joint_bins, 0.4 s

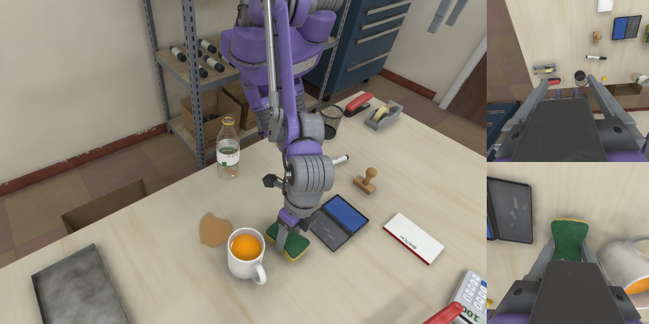R joints 31 63 113 4 83 -35, 536 -537 25, 0 0 -100, 7 -100 0, 48. L joints -26 19 75 -4 82 26, 465 -47 415, 0 0 -100, 0 -100 0, 80. Torso joints 270. Camera 715 -850 632, -53 45 -72, 61 79 5

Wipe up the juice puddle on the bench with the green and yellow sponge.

128 121 123 128 128 128 149 128 128 128 128 128 128 255 128
